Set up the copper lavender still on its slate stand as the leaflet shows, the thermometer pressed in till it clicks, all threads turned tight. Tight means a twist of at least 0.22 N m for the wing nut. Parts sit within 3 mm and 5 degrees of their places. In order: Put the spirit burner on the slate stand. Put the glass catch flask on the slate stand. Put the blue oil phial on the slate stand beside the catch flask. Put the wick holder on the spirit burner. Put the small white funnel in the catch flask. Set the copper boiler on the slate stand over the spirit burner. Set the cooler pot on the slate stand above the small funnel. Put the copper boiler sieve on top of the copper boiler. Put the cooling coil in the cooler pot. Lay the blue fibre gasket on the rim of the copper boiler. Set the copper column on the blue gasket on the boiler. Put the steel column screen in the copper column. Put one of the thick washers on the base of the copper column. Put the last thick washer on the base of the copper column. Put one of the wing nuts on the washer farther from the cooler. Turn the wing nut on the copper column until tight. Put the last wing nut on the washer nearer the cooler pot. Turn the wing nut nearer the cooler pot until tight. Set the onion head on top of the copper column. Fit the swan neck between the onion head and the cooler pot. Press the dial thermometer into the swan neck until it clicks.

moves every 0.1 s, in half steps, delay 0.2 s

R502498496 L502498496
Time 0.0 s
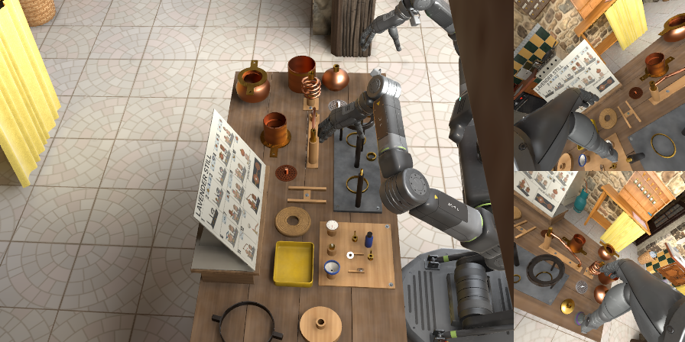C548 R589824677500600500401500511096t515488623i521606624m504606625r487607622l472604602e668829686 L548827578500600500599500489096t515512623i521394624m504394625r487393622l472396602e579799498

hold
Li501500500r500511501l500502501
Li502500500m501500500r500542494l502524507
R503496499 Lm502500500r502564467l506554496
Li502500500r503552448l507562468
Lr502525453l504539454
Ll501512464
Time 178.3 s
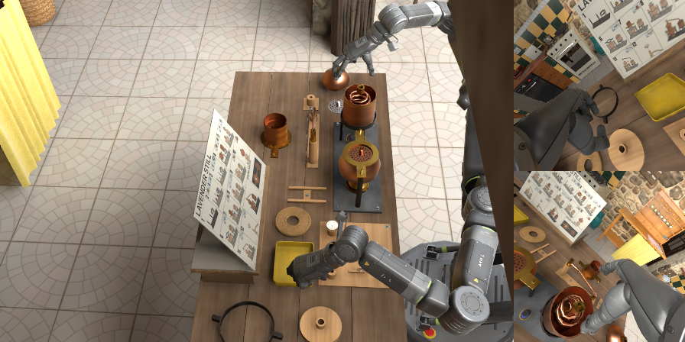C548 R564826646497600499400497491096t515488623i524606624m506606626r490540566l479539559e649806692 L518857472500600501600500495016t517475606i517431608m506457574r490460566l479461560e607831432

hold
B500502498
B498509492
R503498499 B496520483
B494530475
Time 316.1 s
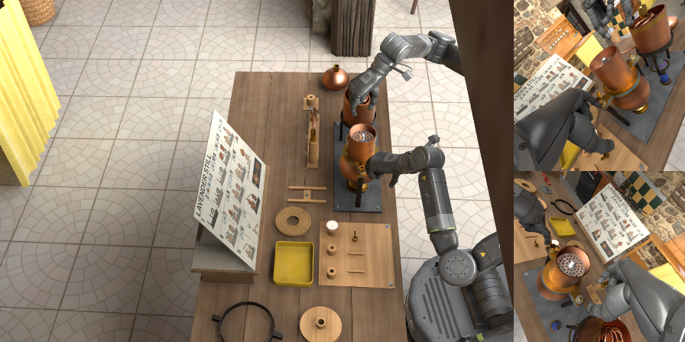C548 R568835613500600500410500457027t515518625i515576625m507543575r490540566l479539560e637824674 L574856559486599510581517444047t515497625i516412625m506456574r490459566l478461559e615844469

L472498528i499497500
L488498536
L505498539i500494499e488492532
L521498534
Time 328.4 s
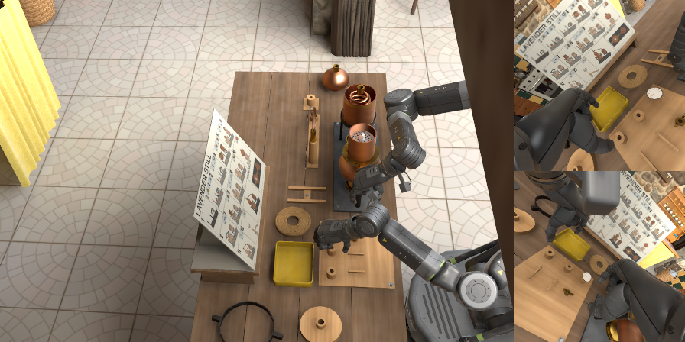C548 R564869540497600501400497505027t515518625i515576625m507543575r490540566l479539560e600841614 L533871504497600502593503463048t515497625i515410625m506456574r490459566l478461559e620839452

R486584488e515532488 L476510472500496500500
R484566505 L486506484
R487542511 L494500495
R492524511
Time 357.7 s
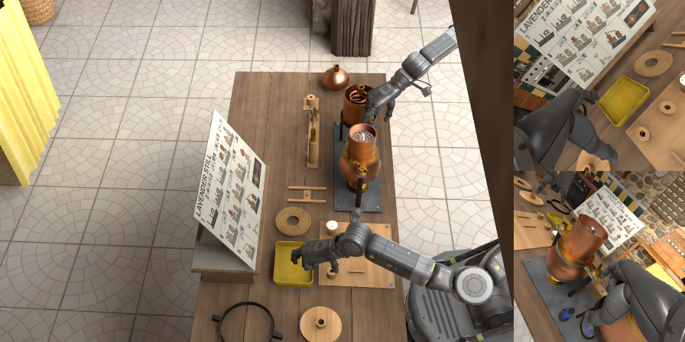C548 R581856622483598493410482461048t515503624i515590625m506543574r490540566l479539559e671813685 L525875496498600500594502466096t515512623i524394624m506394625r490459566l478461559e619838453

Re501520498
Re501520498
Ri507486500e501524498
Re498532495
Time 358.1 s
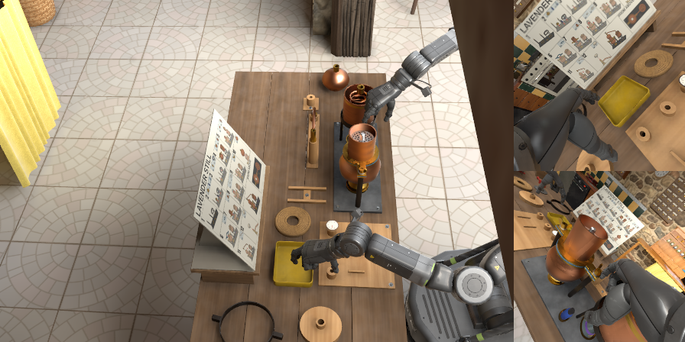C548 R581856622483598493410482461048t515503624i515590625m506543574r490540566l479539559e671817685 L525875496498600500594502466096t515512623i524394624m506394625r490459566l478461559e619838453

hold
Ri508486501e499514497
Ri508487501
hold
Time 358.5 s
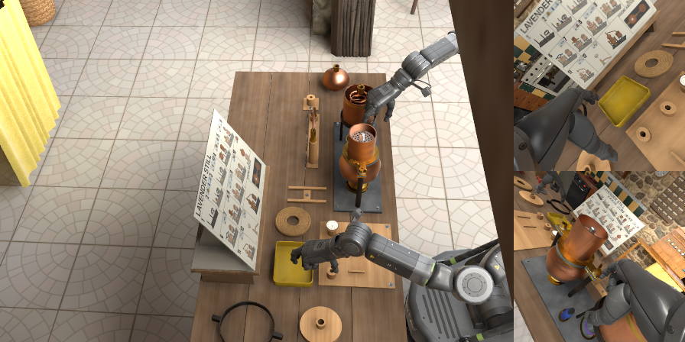C548 R581857622484598493410482461048t515503624i515589625m506543574r490540566l479539559e671821684 L525876496498600500594502466096t515512623i524394624m506394625r490459566l478461559e619838453

hold
hold
hold
Ri508487501
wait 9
Ri508487502
hold
hold
Ri509487501
hold
hold
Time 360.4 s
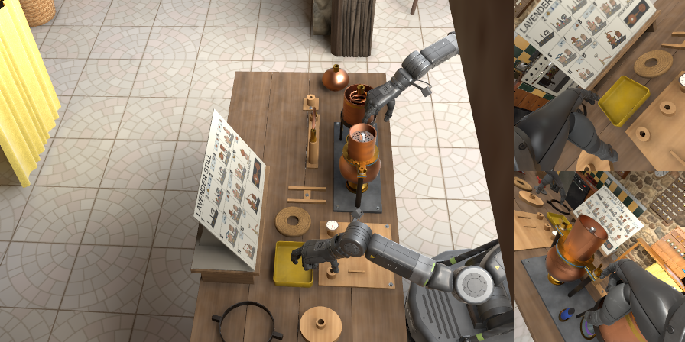C548 R581856622483598493410482461048t515503624i515590626m506543574r490540566l479539559e671822684 L525876496498600500594502466096t515512623i524394624m506394625r490459566l478461559e619838453

hold
Ri508487500
hold
hold
hold
hold
hold
Ri508488501
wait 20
R510492485 Lt500490501i500509501m500505500
R502482492 Lt500485501i500514501m500510500
R493468501i508489501e490478502 Lt500484501i500515501m500512500
R490452511i506491501e494474503 Lt500493500i500506500m500512500
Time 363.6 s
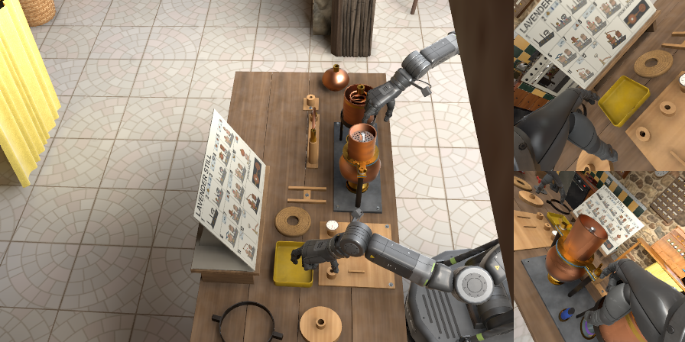C548 R581856622484598493410483461048t515503624i516589626m506543574r490540566l479539559e670821684 L525876496498600500594502466094t515507624i524399625m506397625r490459566l478461559e619838453

R498436526i504497500e505482503 Lt500495500i500506500m500505500
R506426544501498498500i497506500e514494503 Lm500505500
R514414555501502498500i493510499e518502500 Lt500495500i500501500m500501500
R518410559501504498500i493509499e510506498 Lt500491500i500503500m500504500r500500498l501500499
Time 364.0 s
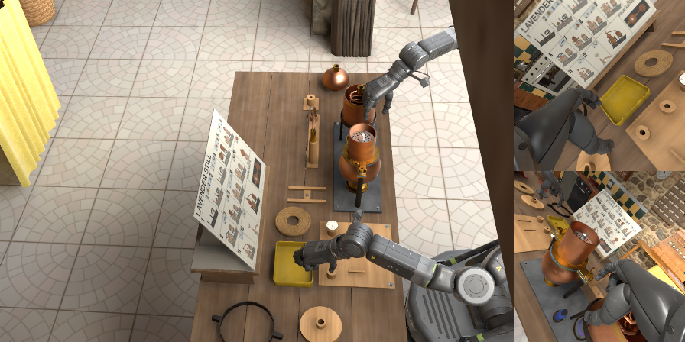C548 R579846626484599493411483458043t515503624i523579627m506543574r490540566l479539559e671817684 L526876495498600500594502466070t515495624i524411625m506409625r490459566l478461559e619839453

R518406561501506498500i495505499 Lt500500501i500501500r500501500l501500500
R510410562501506498500 Lt500502500
R491420565501506498500i499501500
R468436569502506496500
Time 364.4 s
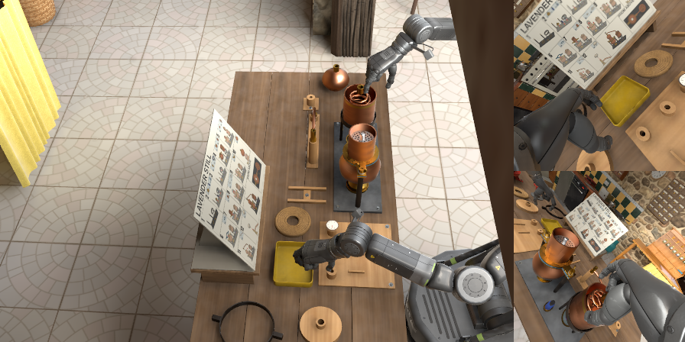C548 R582826641485599493409484462048t515503624i515589625m506543574r490540566l479539559e673818684 L525875496498600500594502466063t515492625i524413625m506413625r490460566l479461559e619838454

R443456570502506496500 Lt500501500
R425472569502506496500
R413492563502508496500
R409508556504508497500
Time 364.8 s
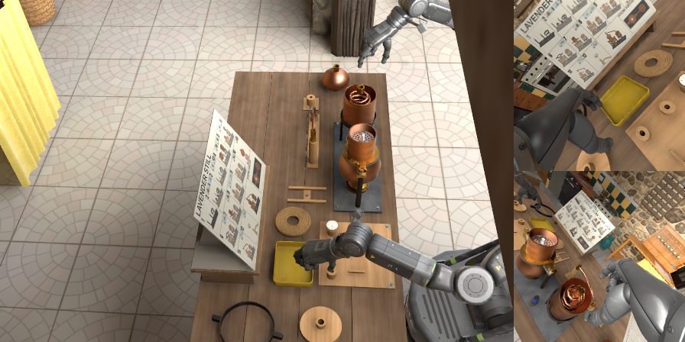C548 R572816656488599494407486466048t515503624i515590626m506543574r490540566l479539559e665809684 L525875496498600500594502466065t515494624i524413625m506413625r490460566l479461559e619838454

R413530549503508499500
R422552545503508499500e457468487
R435576538503508499500e465478489
R448590529503508499500
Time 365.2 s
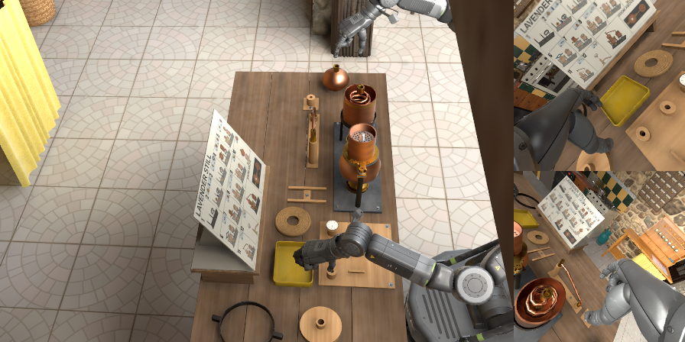C548 R554822667490599496405489470048t515503624i515590626m506543574r490540566l479539559e654799682 L525875495498600500594502466065t515494624i524413625m506413625r490460566l479461559e619838454

R464602522503508499500
R476606517503508499500
R485606508500506500500
R491602504500504500500
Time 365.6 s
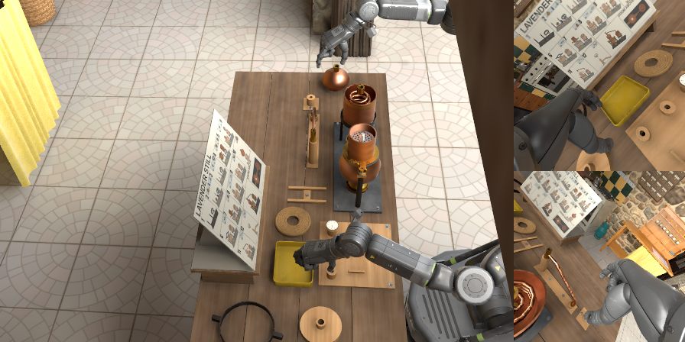C548 R545839672492600497404491475048t515503624i515590626m506543574r490540566l479539559e649799680 L525875495498600500594502466065t515494624i524413625m506413625r490460566l479461559e619838453

R496588503502504501500
R500568500502504501500
R504546497
R504528497
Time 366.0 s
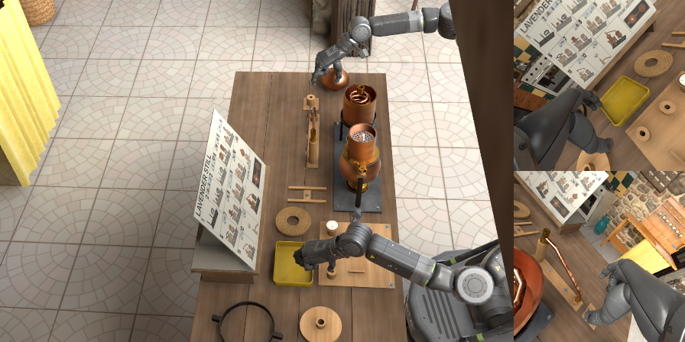C548 R543859673492600498403492478048t515503624i515590626m506543574r490540566l479539559e647803680 L525875496498600500594502466065t515494624i524413625m506413625r490460566l479461559e619838453

hold
hold
hold
hold
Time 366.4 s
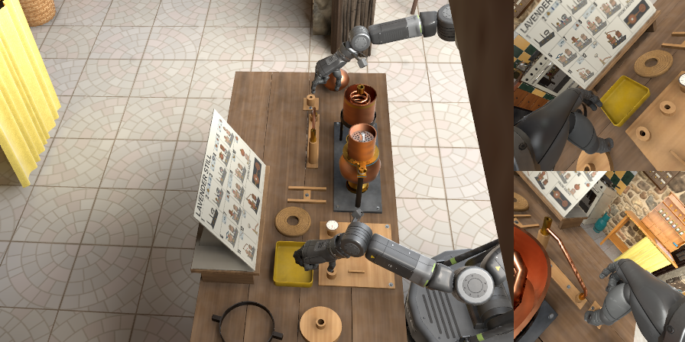C548 R543865673492600498403492478048t515503624i515590626m506543574r490540566l479539559e646803680 L525875495498600500594502466065t515494624i524413625m506413625r490460566l479461559e619838453

hold
L502498496
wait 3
R501498498 B499497500
B495488500
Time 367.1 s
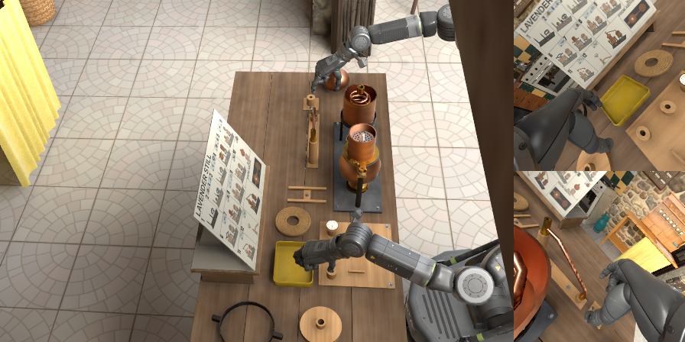C548 R543865673492600498403492478048t515503624i515590626m506543574r490540566l479539559e646803680 L525875495498600500594502466065t515494624i524413625m506413625r490460566l479461559e619838453

B490476500
B485464500
B480455500
B478449500
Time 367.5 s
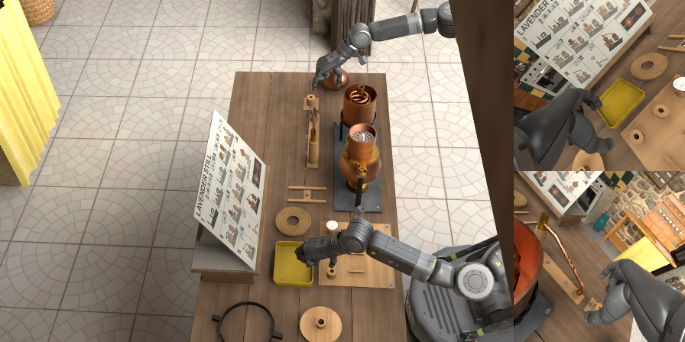C548 R546865682492600499403492478048t515503624i515590626m506543574r490540566l479539559e649803690 L528876504498600501594502466065t515494624i524413625m506413625r490460566l479461559e622838463

B478447500
B478448501
B480454501
B483461500
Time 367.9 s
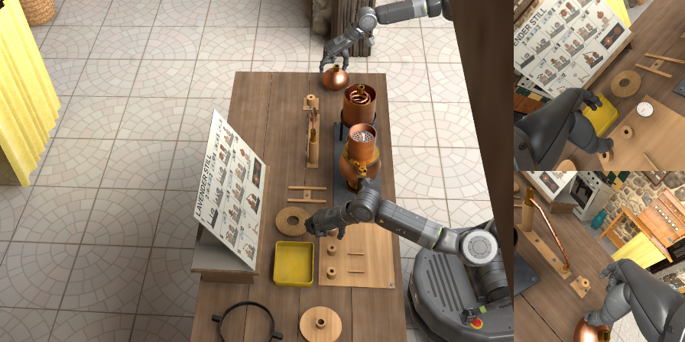C548 R554866710492600498403492478048t515503624i515590626m506543574r490540566l479539559e657803713 L537875532498600500594502466065t515494624i524413625m506413625r490460566l479461559e630838487

B488471500
B493483500
hold
hold
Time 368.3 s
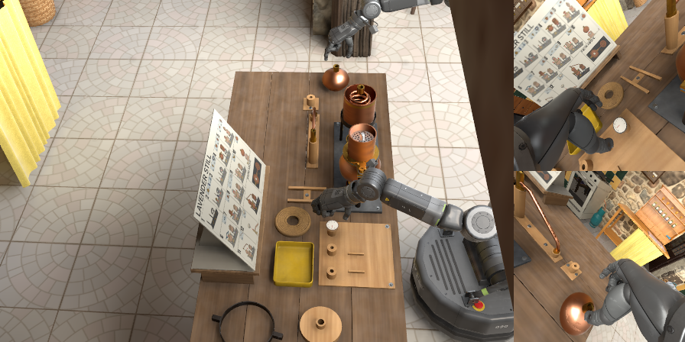C548 R558865721492600498403491478048t515503624i515590626m506543574r490540566l479539559e661803727 L541875543498600500594502467065t515494624i524413625m506413625r490460566l479461559e634838500

hold
hold
hold
hold
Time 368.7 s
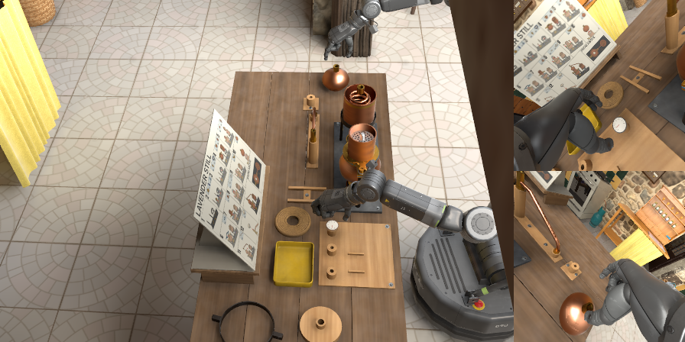C548 R557865720492600498403492478048t515503624i515590626m506543574r490540566l479539559e661803727 L540876542498600501594502467065t515494624i524413625m506413625r490460566l479461559e634838500

hold
hold
R502496496 L502498496
Rt500499500i501502500m500500502
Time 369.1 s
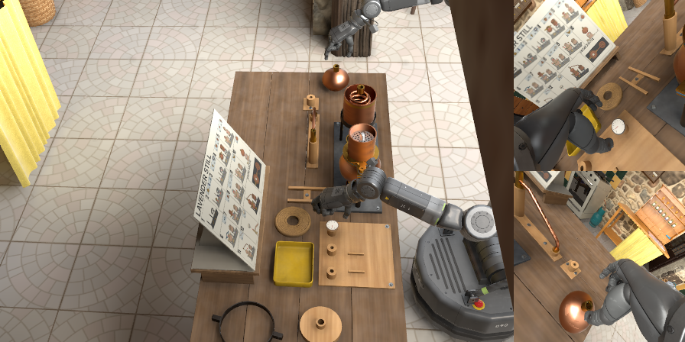C548 R558865720492600498403492478048t515503624i515590626m506543574r490540566l479539559e661803727 L540875542498600500594502466065t515494624i524413625m506413625r490460566l479461559e634838500

Rt500495500i503507500m499502517
Rt500489500i506509500m498522541
Rt500487499i506513499m499545546
Rt500490498i506509498m501555533
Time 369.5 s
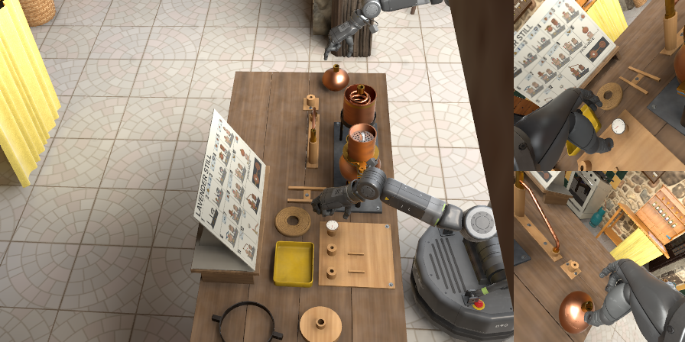C548 R558865720492600498403492478064t515495625i519598626m505552604r490540566l479539559e661803727 L540875542498600500594502466065t515494624i524413625m506413625r490460566l479461559e634838500

Ri503506499m502538513
Rm501524501
hold
hold
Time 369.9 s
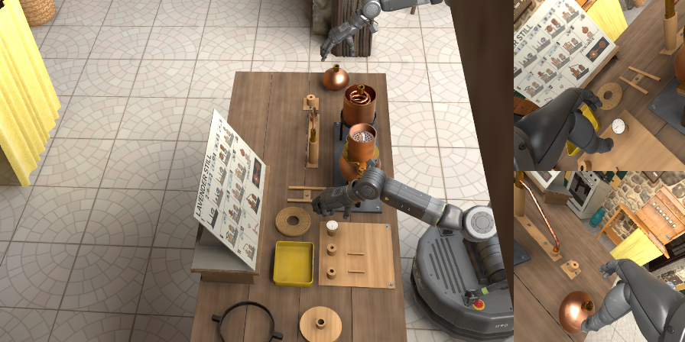C548 R558865720492600498403492478096t515488623i523606624m506600626r490540566l479539559e661803727 L540875542498600500594502466065t515494624i524413625m506413625r490460566l479461559e634838500

hold
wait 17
R508502502t500510502i500494501m500497500
R512508507500502500500t500515502i500489501m500491500
R518520514500506500500t500518501i500486500m500487500
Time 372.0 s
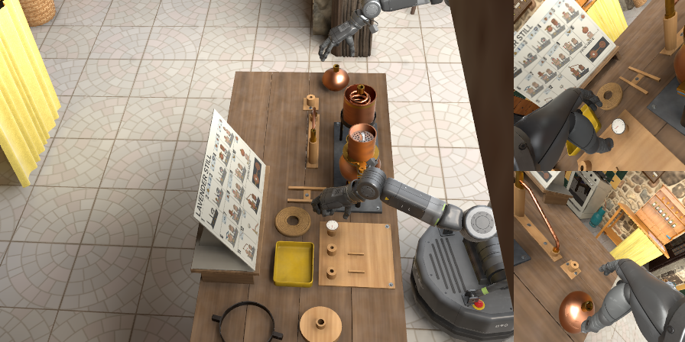C548 R558865720492600498403492478096t515488623i523606624m506606625r490540566l479539559e661804727 L540875542498600500594502466065t515494624i524413625m506413625r490460566l479461559e634838500

R518530518500506500500t500513500i500488500m500488500
R506534519502504501500t500512500i500488500m500488500
R493532514i501487500m500488500
R489522508t500506500i501494500m500488500
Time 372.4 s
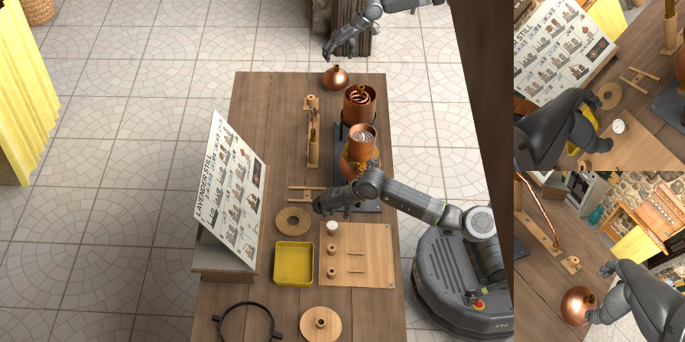C548 R561871724492600498402492481069t515507624i523590625m506593625r490540566l479539559e663805728 L540875542498600500594502466065t515494624i524413625m506413625r490460566l479461559e634838500

R492514503500502500500i500495500m500495500
R497504501t500502500m500496500
Rt501505500i499496500r500500499
Rt500501500i500499500r499500500
